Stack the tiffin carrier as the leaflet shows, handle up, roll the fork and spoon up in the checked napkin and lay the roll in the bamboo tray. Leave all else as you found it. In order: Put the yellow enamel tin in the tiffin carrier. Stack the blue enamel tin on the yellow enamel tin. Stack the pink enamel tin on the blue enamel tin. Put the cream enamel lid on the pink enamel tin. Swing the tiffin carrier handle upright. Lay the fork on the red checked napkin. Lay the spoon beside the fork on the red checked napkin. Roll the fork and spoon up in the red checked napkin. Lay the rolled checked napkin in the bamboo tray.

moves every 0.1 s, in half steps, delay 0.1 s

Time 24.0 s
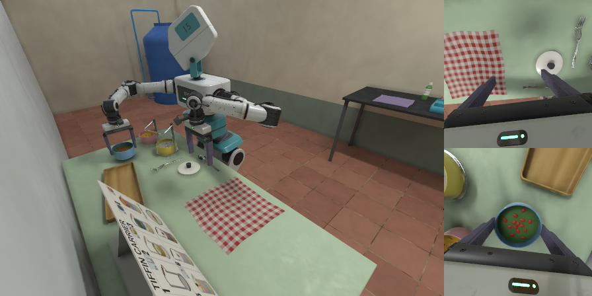C531 R352656513500600500419500441120e350586588 L471634451500600500433500574128e544583449

R523416506500504500500
R532410509500504500500
R538408508500506500500
R540408508500506500500
R540408509500506500500e512452498
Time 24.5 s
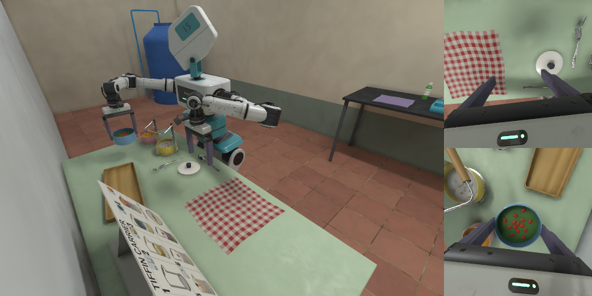C531 R359633515499600500417499444120e351575589 L471634451500600500433500574128e544583449

R542410511500506500500e514450498
R553420513500506500500e516454497
R567434515502506498500e520446501
R582458519502506498500e519450503
R591480523500506500500e514466500
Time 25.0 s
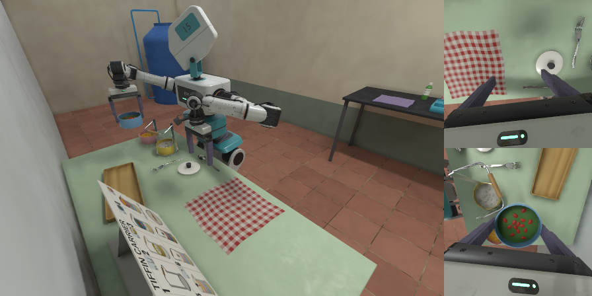C531 R374610518500600500414500449120e356562589 L471634451500600500433500574128e544583449

R595494525500506500500e511480494
R597498522500506498500e514480487
R595500523500506498500e518476485
R589498522e519476481
R572498516500504498500e517480481
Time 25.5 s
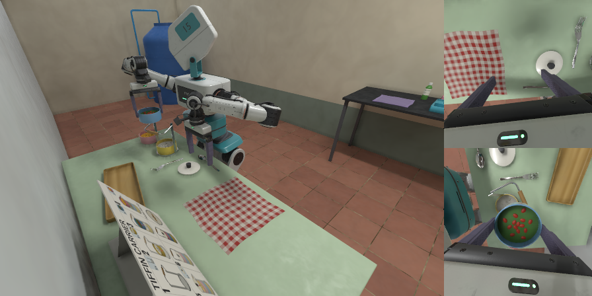C531 R400608525499600500411499455120e360554587 L471634451500600500433500574128e544583449

R551500512
R525500506
hold
R500498500502500500500
hold
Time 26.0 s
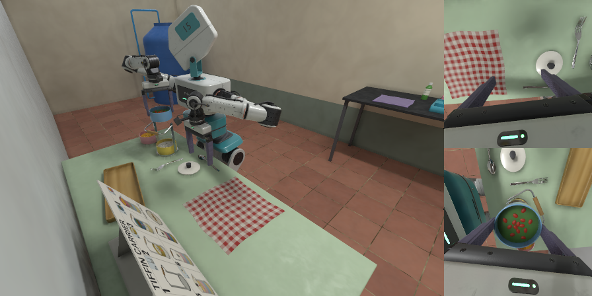C531 R411608528500600500410500456120e363550584 L471634451500600500433500574128e544583449

hold
R500510498
R499524496
R502530498
R500532498
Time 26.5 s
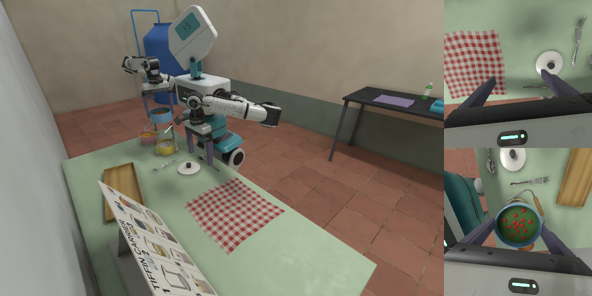C531 R411610527500600500410500457120e362552583 L471634451500600500433500574128e544583449

R500544500
R500560500
R500570500e489524496
R500576500
R500576502
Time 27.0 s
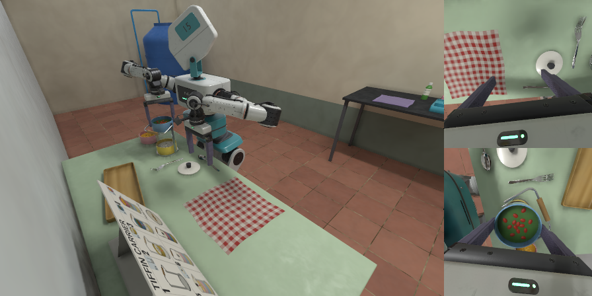C531 R411625527500600500410500456120e360557581 L471634451500600500433500574128e544583449

R500574502
R500560500
R500544500
R500530500
R500522500
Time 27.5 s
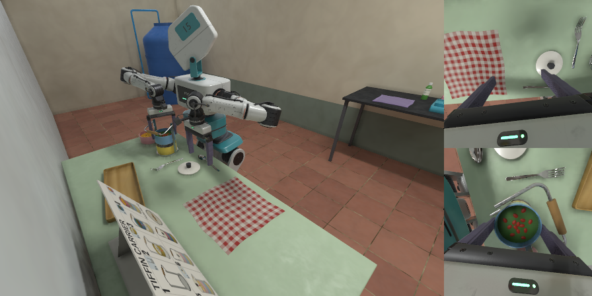C531 R411643527500600500410500457120e357566578 L471634451500600500433500574128e544583449

R500518500
R500516502e500502498
R500508500e500498500
R500504500
hold
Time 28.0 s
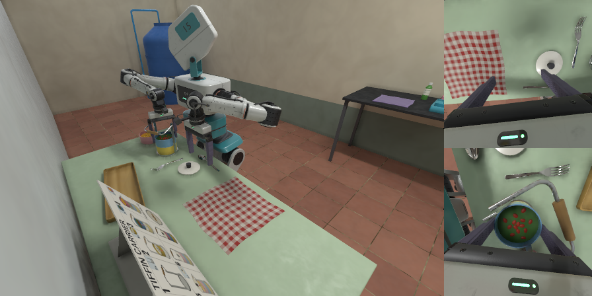C531 R411648527500600500410500456120e357568577 L471634451500600500433500574128e544583449

hold
R500506500500500500510
hold
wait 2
R500502500
hold
